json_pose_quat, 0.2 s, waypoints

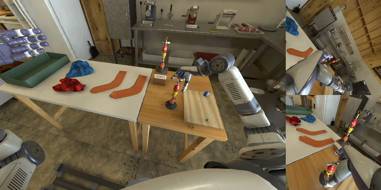R 512 -336 999, 1 37 -93, 100 6 4, 70, tips 15 -12 123, 16 102 125, 6 43 75, -10 40 66, -21 39 60. L 479 182 1299, -4 -100 7, -98 6 20, 96, tips 15 12 123, 21 -106 124, 4 -106 125, -13 -107 122, -28 -104 102. Camera 127 -22 1386, 66 -19 -73, -27 -96 0
{"right": {"position": [0.512, -0.336, 0.999], "rotation": [0.124, -0.669, -0.718, -0.144], "gripper": 0.070, "thumb": [0.015, -0.012, 0.123], "index": [0.016, 0.102, 0.125], "middle": [0.006, 0.043, 0.075], "ring": [-0.010, 0.040, 0.066], "little": [-0.021, 0.039, 0.060]}, "left": {"position": [0.479, 0.182, 1.299], "rotation": [0.576, 0.518, -0.442, 0.451], "gripper": 0.096, "thumb": [0.015, 0.012, 0.123], "index": [0.021, -0.106, 0.124], "middle": [0.004, -0.106, 0.125], "ring": [-0.013, -0.107, 0.122], "little": [-0.028, -0.104, 0.102]}}

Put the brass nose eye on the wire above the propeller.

{"right": {"position": [0.511, -0.339, 1.006], "rotation": [0.125, -0.673, -0.715, -0.143], "gripper": 0.068, "thumb": [0.015, -0.010, 0.123], "index": [0.015, 0.103, 0.124], "middle": [0.007, 0.043, 0.075], "ring": [-0.010, 0.041, 0.065]}, "left": {"rotation": [0.575, 0.519, -0.441, 0.452]}}
